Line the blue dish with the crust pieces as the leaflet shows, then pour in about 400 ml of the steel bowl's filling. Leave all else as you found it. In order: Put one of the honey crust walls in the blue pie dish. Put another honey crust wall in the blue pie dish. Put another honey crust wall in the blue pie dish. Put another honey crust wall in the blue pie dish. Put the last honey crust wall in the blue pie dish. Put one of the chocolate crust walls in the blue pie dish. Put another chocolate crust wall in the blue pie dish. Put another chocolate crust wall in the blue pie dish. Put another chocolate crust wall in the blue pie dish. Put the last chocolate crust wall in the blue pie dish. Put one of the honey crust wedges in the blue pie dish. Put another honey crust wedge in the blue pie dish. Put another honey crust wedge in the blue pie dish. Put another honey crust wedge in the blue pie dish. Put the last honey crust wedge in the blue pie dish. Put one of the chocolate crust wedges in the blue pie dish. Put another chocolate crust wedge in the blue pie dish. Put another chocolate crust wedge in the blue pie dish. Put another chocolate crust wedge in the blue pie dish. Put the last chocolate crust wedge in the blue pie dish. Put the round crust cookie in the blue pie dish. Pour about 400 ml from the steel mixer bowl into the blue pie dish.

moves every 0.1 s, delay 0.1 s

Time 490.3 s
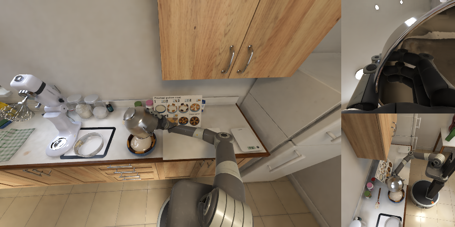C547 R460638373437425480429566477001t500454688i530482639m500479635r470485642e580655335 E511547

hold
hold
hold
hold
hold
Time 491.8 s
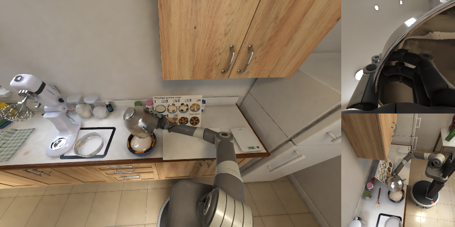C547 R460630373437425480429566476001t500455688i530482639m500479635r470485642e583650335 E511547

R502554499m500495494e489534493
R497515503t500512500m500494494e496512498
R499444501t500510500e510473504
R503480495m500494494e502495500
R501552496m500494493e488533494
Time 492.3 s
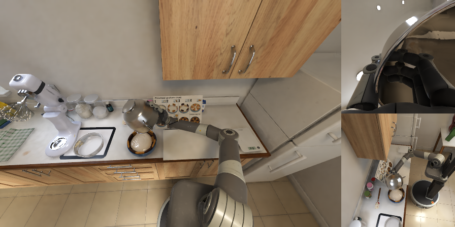C547 R462619374437425479429566477001t500454688i530481639m500479634r470485642e586645336 E511547

R497517504e497511498
R498445502m500497496e510472504
R503480494m500494494e500495501
R502552496m500494493e488533494
R497518504t500511500r500495496e498512497
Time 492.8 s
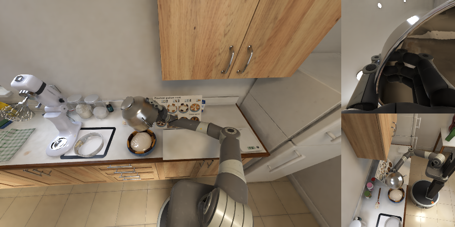C547 R461620374438425479428566477002t500453688i530481639m500478634r470483642e584646338 E511547

R498446502i500494495m500494492e510473504
R503480494m500494492r500493496e500495501
R501560496e486537493
R496567504m500498498e485538493
R497524502m500496496e492517496
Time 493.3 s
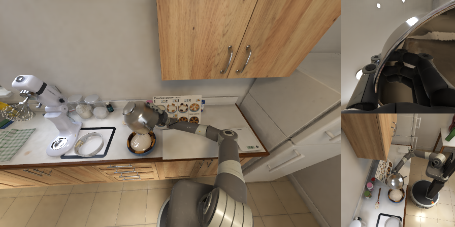C547 R462631374437425479429566477001t500453687i530481639m500478634r470483642e582652336 E511547

Rm500494494r500493496e498503499
hold
hold
hold
hold
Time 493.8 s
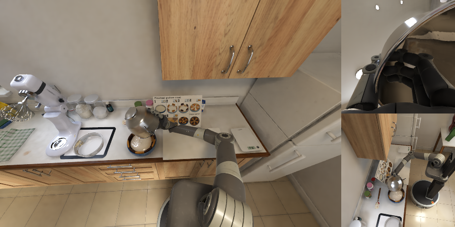C547 R462638374437425480429566477001t500454687i530481639m500478634r470484642e581655334 E511547

hold
hold
hold
hold
hold
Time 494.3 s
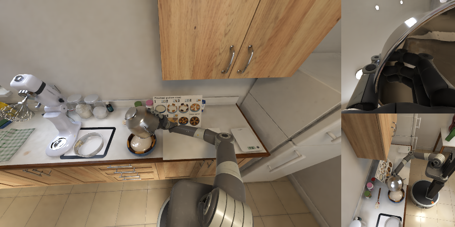C547 R462638374437425480429566477001t500454687i530481639m500478634r470484642e581655334 E511547

hold
hold
R500498499500500501500
R499504499501500498500
R497510499502500495500
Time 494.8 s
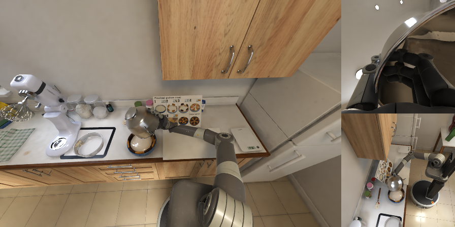C547 R462638374437425479429567477001t500454687i530481639m500478634r470484642e581655335 E511547

R496513498502500493500
R495514497502500492500
R489516495504500490500
R482518493505500488500
R478513493505500486500
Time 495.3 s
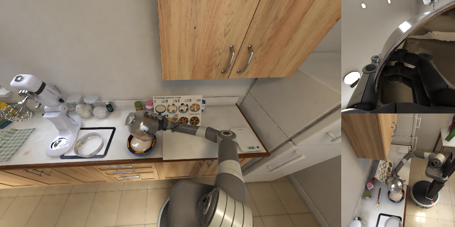C547 R458647373425438476441579481001t500454687i530481639m500478634r470484642e583649336 E511547

R478505492504500486500
R479498492504500486500e503465506
R479495492505500485500e500461507
R478494492505500485500e497459507
R477496491505500485500e494461506
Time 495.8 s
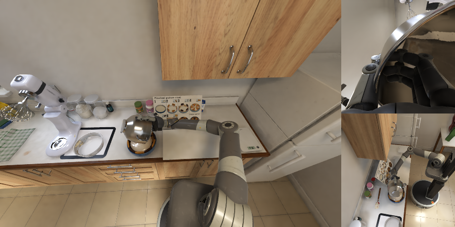C547 R446651369411465471467594489001t500454687i530481639m500478634r470484643e582632341 E511547

R478497492505500486500
R478497492505500486500
R478499492505500485500
R479501492505500485500
R480502492505500485500
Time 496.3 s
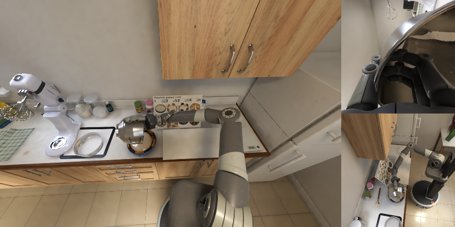C547 R433651364405496468496600499001t500454687i530481639m500478634r470483643e575609343 E511547

R480504492505500485500e475459499
R481505493505501485500e473459497
R481507494506501484500e470461495
R482507494506500484500e467461492
R483505494505500485500e463461489
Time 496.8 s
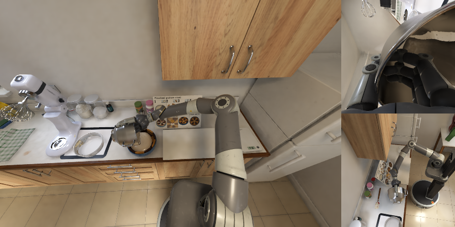C547 R421657360409527470526596508001t500453687i530481639m500478634r470483643e561588342 E511547

R484503494505500485500e461460485
R485500494506500484500e459460481
R487497495506500484500e459461477
R488496495506500484500e458465474
R489496496506500484500m500497496e457469472
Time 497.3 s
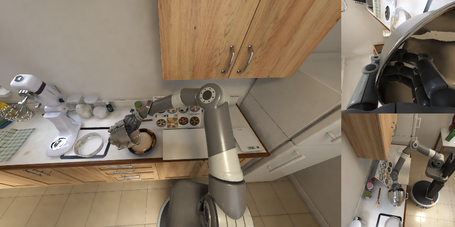C547 R412660357421555473553583517002t500453687i530480639m500478634r470483643e539568334 E511547

R489496497506501484500m500496494e457474472
R491497497506501485500i500494494m500495492e460480473
R492498497505500486500m500494490r500494495e464486476
R495499497504500488500e470491481
R497498498504500491500r500494496e478494486
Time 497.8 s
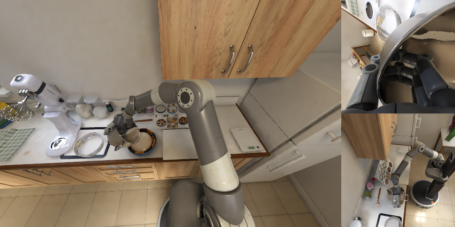C547 R407660356440577480573564524003t500452687i530480639m500478634r470483643e518556321 E511547

R498499499503500493500e484497490
R499498500502500494500
hold
hold
R502497499501500499500
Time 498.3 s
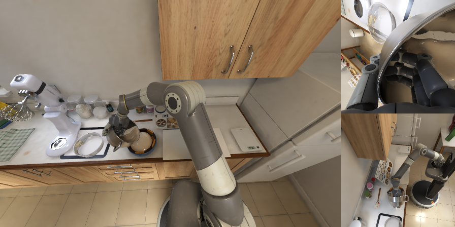C547 R405661355449584483580554526004t500450687i530479639m500477634r470482644e511555316 E511547

R502497499502500498500
hold
hold
R501498500500500499500
hold
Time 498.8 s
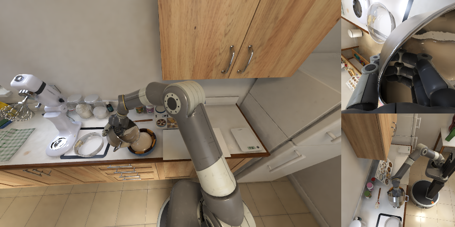C547 R405661355450585484581553527004t500450687i530479639m500477634r470481644e510554315 E511547

R501497500
hold
hold
Re502501501
hold
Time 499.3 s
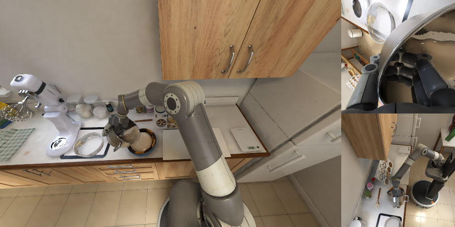C547 R405661355450585484581553527004t500450687i530479639m500477634r470481644e510554315 E511547

Re501503496
R501496499e501504494
Re501505493
Re501506493
R502497500500500498500e501508493
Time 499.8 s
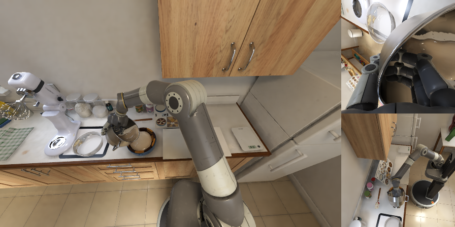C547 R405657355450585484581553527004t500450687i530479639m500477634r470481644e511553314 E511547

R501496500e502509493
Re502511493
Re502511492
Re502511492
Re501512492
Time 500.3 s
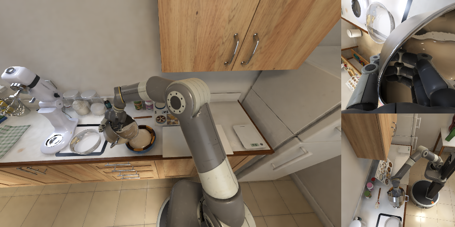C547 R405648355451586484581552527004t500450687i530479639m500477634r470481644e512550311 E511547

Re502513492
Re502513492
Re502513493
Re501513493
Re501514493
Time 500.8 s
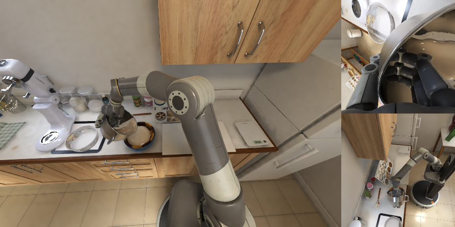C547 R405637355451586484581552527004t500450687i530479639m500477634r470481644e513547308 E511547

Re501515493
Re501515493
Re501515494
Re502516495
Re501516495
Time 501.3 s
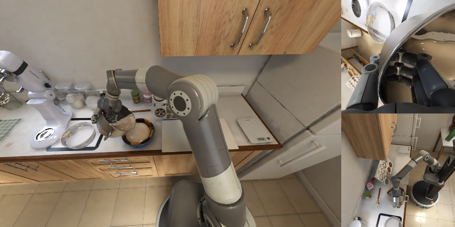C547 R405626355451586484581552527004t500450687i530479639m500477634r470481644e514544305 E511547

R502498500e501514495
Re501511497
R501498499e500507497
Re499506498
R501498499
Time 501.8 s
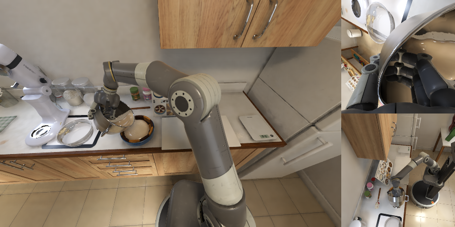C547 R405618355451586484581552527004t500450687i530479639m500477634r470481644e514543304 E511547

hold
hold
hold
hold
R502497500502500497500
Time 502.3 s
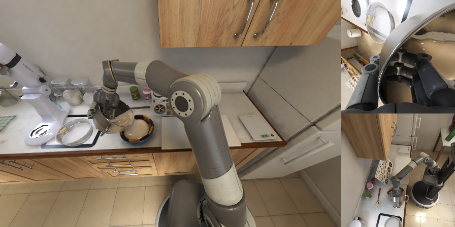C547 R405617355451586483581552527004t500450687i530479639m500477634r470481644e514543304 E511547

R505496499503500494500
R510496499503499491500
R516498500504499488500
R522500501505499486500
R526501500506498484500
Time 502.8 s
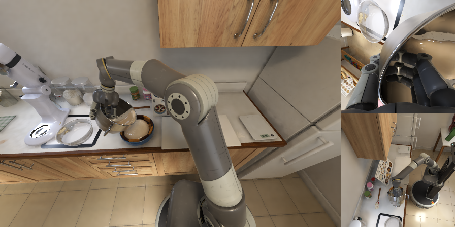C547 R409617355461591487586541530005t500449687i530479639m500477634r470481644e512542301 E511547

R530502500506498482500
R533502501506498481500
R536503502507497481500
R541503503507497482500
R547503504507497482500
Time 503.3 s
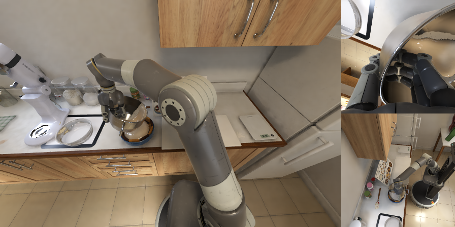C547 R427620356491600497593510536006t500447687i530479639m500477634r470481644e509540296 E511547

R552503505507497482500
R554503505507497484500m500498497r500495495
R555503505506496486500i500495494m500497495
R556502505505496487500m500496494
R556501506505496489500m500495492r500494495
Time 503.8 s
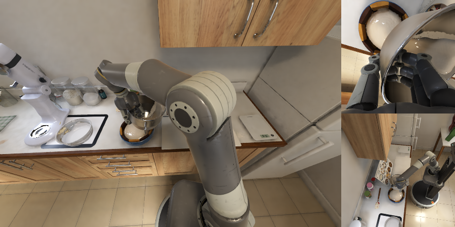C547 R455623359517598509589480541009t500445687i530479640m500478634r470481645e515534288 E511547

R556501506504496490500m500494490
R555500505504496492500i500494494
R555500506503496493500
R555500505502496495500
R556500505502496496500
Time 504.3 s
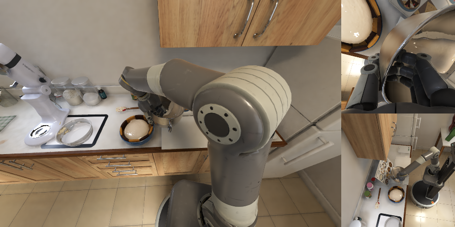C547 R485625363529594517582466546010t500444687i530477640m500477633r470479645e525528279 E511547

R556499505502496496500
R554498505502496497500
R554498506502496497500
R555499506502496497500
R555499505502496497500
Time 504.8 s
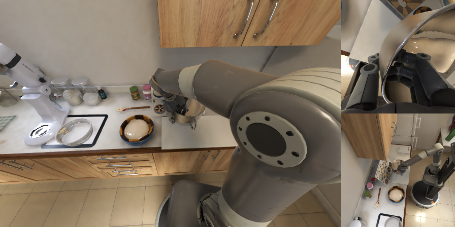C547 R516626366531593521577462552010t500443687i530477640m500477633r470479645e536524270 E511547

R554499505502496497500
R553498507502496497500
R553499509502495497500
R553500512502495497500
R552500514502496497500
